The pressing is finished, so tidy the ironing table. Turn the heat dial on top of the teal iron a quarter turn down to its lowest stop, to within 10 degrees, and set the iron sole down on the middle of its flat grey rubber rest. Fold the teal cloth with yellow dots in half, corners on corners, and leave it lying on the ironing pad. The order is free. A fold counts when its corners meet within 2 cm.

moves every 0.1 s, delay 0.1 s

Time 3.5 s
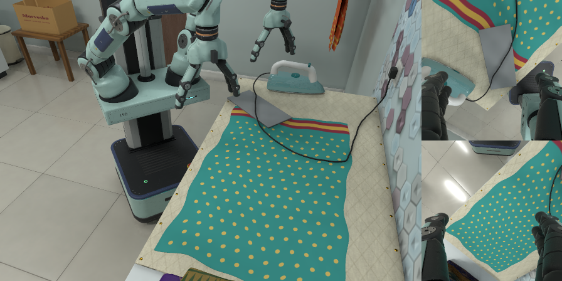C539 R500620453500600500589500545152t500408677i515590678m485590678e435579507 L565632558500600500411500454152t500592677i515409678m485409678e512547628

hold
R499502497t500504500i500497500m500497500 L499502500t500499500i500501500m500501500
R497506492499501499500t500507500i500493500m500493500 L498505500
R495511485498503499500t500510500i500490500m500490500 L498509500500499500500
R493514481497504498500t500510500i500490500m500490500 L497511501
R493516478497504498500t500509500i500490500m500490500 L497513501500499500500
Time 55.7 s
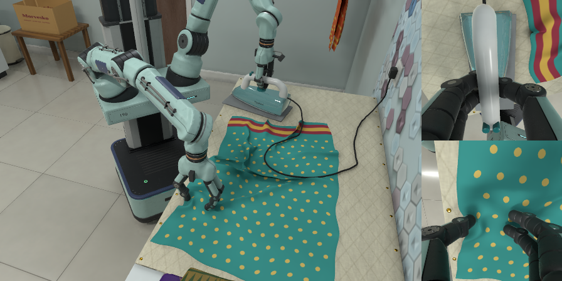C539 R493692415501600499595498469054t500460677i515539678m485533679e436614484 L558669561500600500447500415000t500506674i515497676m485495675e518549622

Ri500495500m500493499
Rt500506500i500499500m500494500
Rt500506500m500494500
Rm500494500
R499507500t500506500m500498500
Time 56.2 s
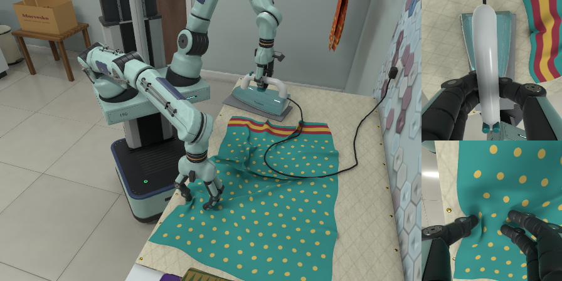C539 R494692415501600499595499469045t500465677i515538678m485528679e437615484 L558669561500600500447500415000t500506674i515497676m485495675e518549622

Rt500506499m500499499
Rt500506499
Rt500506500
Rt500505500
Rt500505500m500499500
Rt500506500i500499500 L500497499
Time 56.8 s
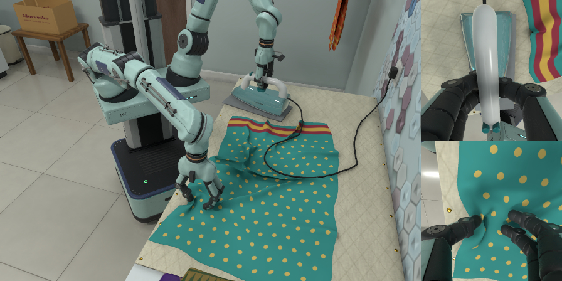C539 R493692415501600500595499469041t500470677i515539678m485528678e437615484 L558669561500600500447500415000t500506674i515497676m485495675e518549622

L500498499
Rt500506500i500499500 L500500499
Rt500506500 L499501500
Rt500507499
Rt500507499
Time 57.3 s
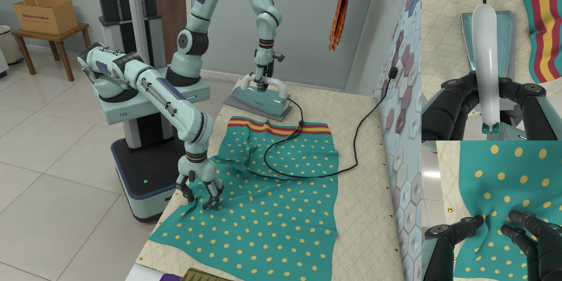C539 R493692415500600500595500469036t500475677i515539678m485529678e437616484 L558670561500600500447500415000t500506674i515497676m485496675e518549622

Rt500507499 L500500499
Rt500506500
Rt500505500 Li500519490
Rt500505500
Rt500506500 L500497499
hold
Rt500506499 L500497499
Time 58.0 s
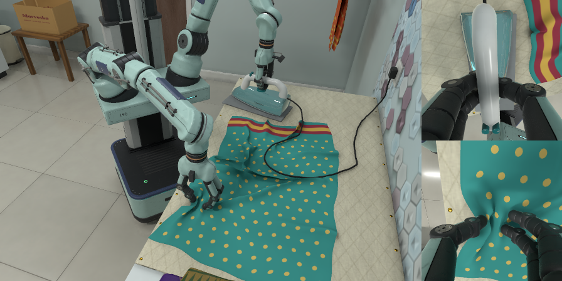C539 R493692415500600500595500469029t500482677i515539678m485528678e437616484 L558670561500600500447500415000t500506674i515497676m485496675e518549621

Rt500507499
hold
Rt500505500i500501500
Rt500505500
Rt500505500 Lt500486493i500518490
Rt500506500 Lm500514493
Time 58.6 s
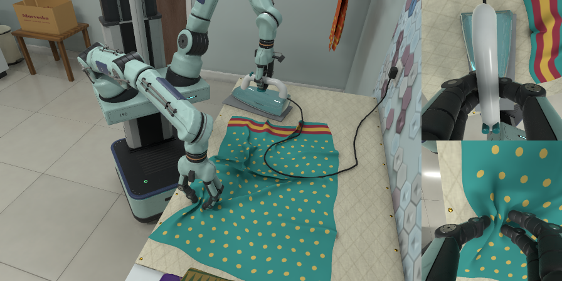C539 R493692415500600500595500469023t500488677i515539678m485528678e437616484 L558670561500600500447500415000t500506674i515497676m485496675e518549621

Rt500506499 L500500499t500494497i500508496m500507497
Rt500507499 Lt500502499i500499500m500499500
Rt500502499 Li500498500m500498500
Rt500510495i500492499m500491498 Lt500503500i500498500m500498500
Rt500519490i500485497m500483495 Li500498500m500498500
Rt500524486i500480496m500478493 L500500500t500503500i500498500
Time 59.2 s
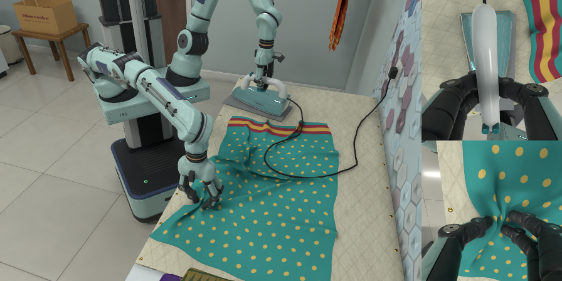C539 R494693415501600499595499469007t500499673i515535677m485523677e437616484 L558670561500600500447500415000t500509673i515494677m485493676e518549621

Rt500517490i500482496 Lt500505500i500494500m500495500
Rm500484495 Lt500510502i500488501m500489501
R498504500t500514493 Lt500513503i500485502m500486502
Lt500515502i500485501m500485502
Ri500488497 Lt500514501i500486500m500486501
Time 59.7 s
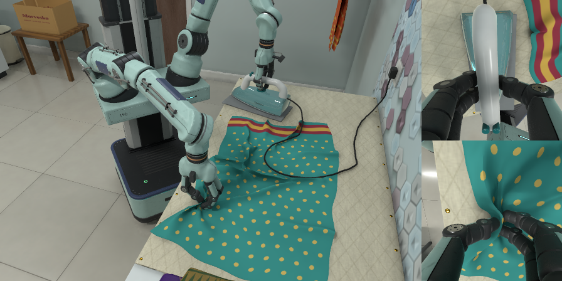C539 R494693415501600499595499469000t500504671i515528676m485521676e437615484 L558670561500600500447500415016t500521676i515481678m485482677e518549621

Rt500514492i500487497m500482494 L500500500t500513501i500487501m500487501
Rt500515492 Lt500507500i500491500
hold
Ri500486496 Lt500501500i500498500
Rt500515491m500481494
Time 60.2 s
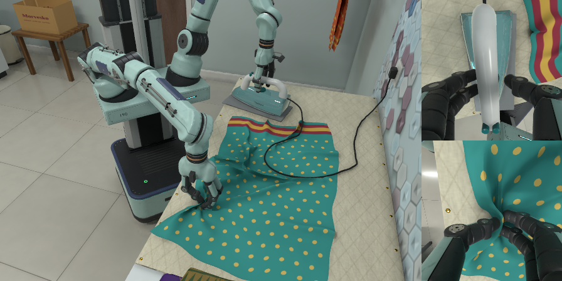C539 R494693415501600499595499469000t500504672i515528677m485522677e437615484 L558670561500600500447500415045t500534676i515467678m485467678e518549621

L500501500500503500500
R498504500 L500502500500510500500
Rm500480493 L499502500500515500500
L499501500500517500500
L500500499500517500500
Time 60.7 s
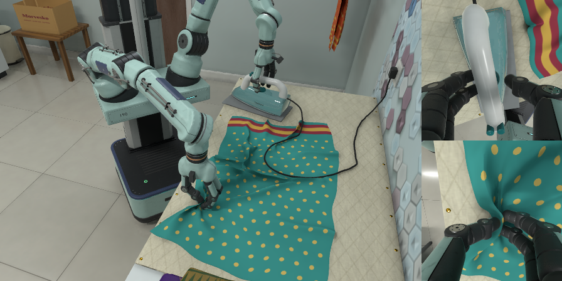C539 R493693415501600499595499469000t500504672i515528677m485522677e437615484 L558670561500600500433500426046t500535676i515466678m485467678e518549621

R499504500 L500500499500517500500
L500501500500517500500
L500501500500517500500
L500502500500517500500
L500502499500516500500
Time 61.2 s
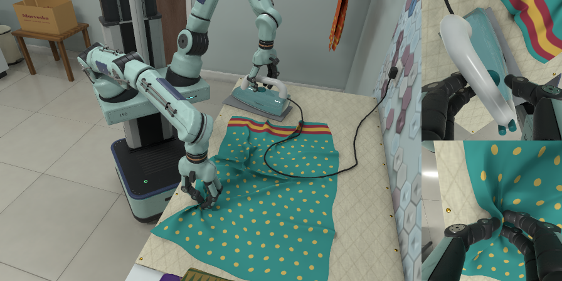C539 R494693415501600499595499469000t500504672i515528677m485522677e437616484 L558671561500600500413500451046t500535676i515466678m485467678e519549621

L500503500500516500500
L500503500500517500500
L500502500500513500500
L500502499500506500500
hold
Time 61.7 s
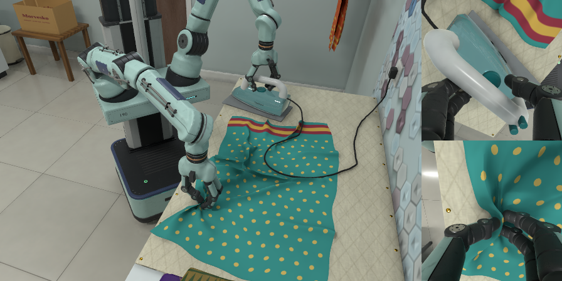C539 R494693415501600499595499469000t500504672i515528677m485522677e437616484 L558672561501600500404500472046t500535676i515467678m485467678e519549621

hold
L500500500500502501500t500499500i500501500m500502500
L500500501500504501500t500495500i500504500m500505500
L501499501500504500500m500505500
L501498501500503500500t500495500i500505500m500505500
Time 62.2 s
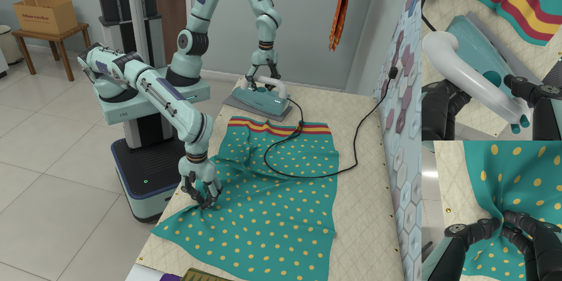C539 R494693415501600499595499469000t500504672i515528677m485522677e437615484 L558671562500600500403500477039t500531676i515469678m485470678e519549621

L501498501500502500500t500495500i500499500m500505500
L500499500t500499500i500499500m500501500
L500500499500496500500t500499499i500502499m500501499
L500500499500491500500t500496499i500505499m500503499
L500500500500486500500t500491497i500509498m500507498
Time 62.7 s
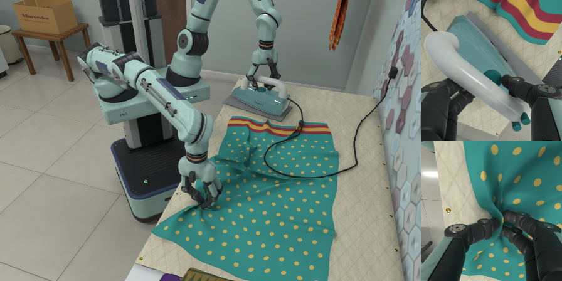C539 R494693415501600499595499469000t500504672i515528677m485522677e437616484 L559671562500600500405500470030t500526676i515472677m485475677e518549621

L500500500500483500500t500492498
L500500500500481500500t500494498i500506499m500506499
L500500500500481500500t500496500i500504500
L499500500500481500500t500498500
L499501499500481500500t500507503i500497502m500496501
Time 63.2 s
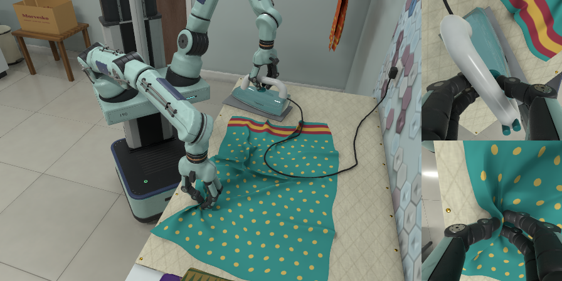C539 R494693415501600499595499469000t500504672i515528677m485522677e437616484 L558671562500600500420500440016t500518674i515480676m485479677e518549622

L500501499500481500500t500509503m500496501
L500501499500485500500t500510504m500496502
L500501500500492500500t500507503m500498501
Lt500504501m500500501
Lt500499499m500501499
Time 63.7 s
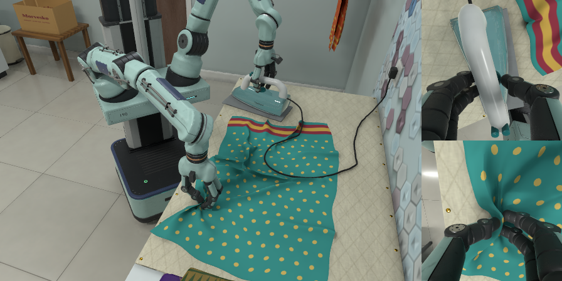C539 R494693415501600499595499469000t500504672i515528677m485522677e437615484 L558671562500600500432500427031t500529678i515476678m485475679e518549621

R500500500500500500500 Lt500497498
Lt500497499
R500501500i500486496
Lt500499500
hold
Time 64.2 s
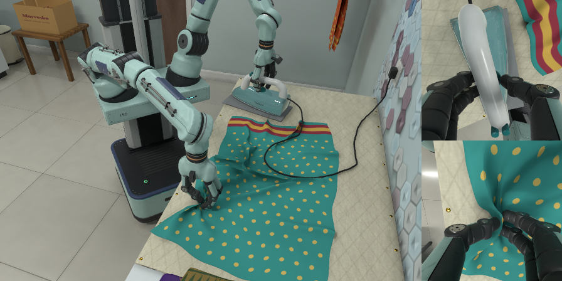C539 R494692415501600499595499469000t500504672i515527677m485522677e437615484 L558671562500600500432500427027t500526677i515476678m485476678e518549622

L500500500500502500500t500502500i500496500m500497500
L500500500500509500500t500504500i500495500m500495500
L500501500500516500500t500504500i500495500
L500501500500519500500
L500501500500520500500
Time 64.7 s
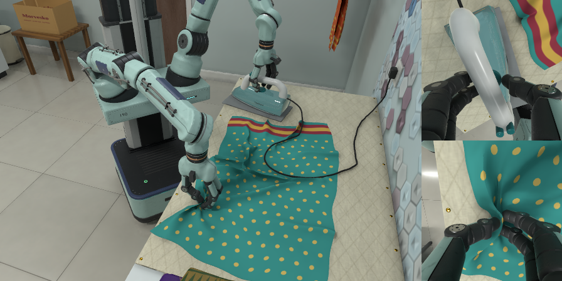C539 R494692415501600499595499469000t500504672i515527677m485522677e437615484 L558671562500600499419500441036t500530677i515471678m485471678e518549621

L500500500500520500500
L500500500501520500500
L500500500501519500500
L500501500500517500500
L500501500500510500500
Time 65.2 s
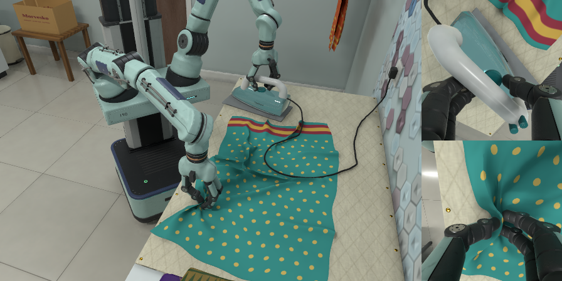C539 R494692415501600499595499469000t500504672i515527677m485522677e437615484 L558672562500600500403500474037t500530677i515471678m485471678e519549621

L500500500
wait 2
Lt500497500i500502500m500502500
Lt500495500i500504500m500504500
Lt500495500i500504500
Lt500500499i500504500m500504500
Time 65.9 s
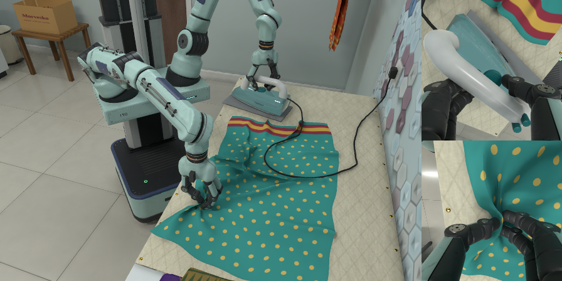C539 R494692415501600499595499469000t500504672i515527677m485522677e437615484 L558671562500600500403500475031t500528677i515474678m485474678e519549621

Lt500498499i500501500m500499500
Lt500494498i500503499m500502499
Lt500489497i500505498m500505498
Lt500488497i500507498m500507498
hold
Lt500494498m500503500
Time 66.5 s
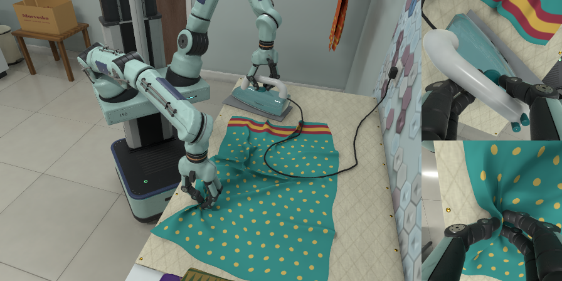C539 R494692415501600499595499469000t500504672i515527677m485522677e437615484 L558671562500600500403500475020t500521675i515477677m485479676e519549621

Lt500494499i500505499m500503500
Lt500495499i500506499m500504499
hold
Lt500497500i500505499m500503499
L500502500500498500500t500498500i500504499
L500503500500494500500t500499501i500503500m500502500
L500504500500488499500t500500501i500502500m500501500
